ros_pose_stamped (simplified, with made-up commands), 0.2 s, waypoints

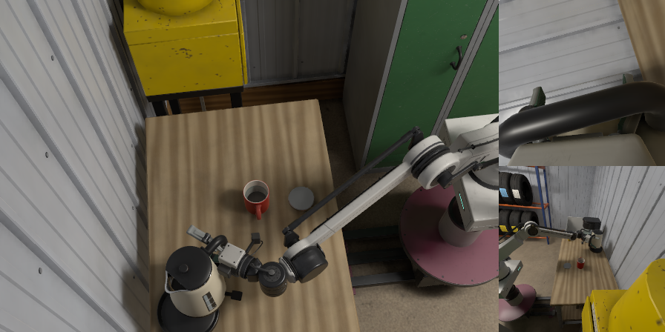R 1009 245 193, 82 -57 -10, -5 11 -99, 121. Base. Camera 843 861 1793, -1 -46 -89, -99 10 -5
pose: {position: {x: 1.0093, y: 0.2447, z: 0.1932}, orientation: {x: -0.323, y: 0.668, z: -0.584, w: 0.331}}
gripper: {position: 0.1214}
base: {forward: 0.0000, left: 0.0000, turn_left: 0.000}

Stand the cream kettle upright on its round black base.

pose: {position: {x: 1.0421, y: 0.2716, z: 0.1732}, orientation: {x: -0.336, y: 0.674, z: -0.583, w: 0.305}}
gripper: {position: 0.1255}
base: {forward: 0.0001, left: 0.0000, turn_left: 0.000}
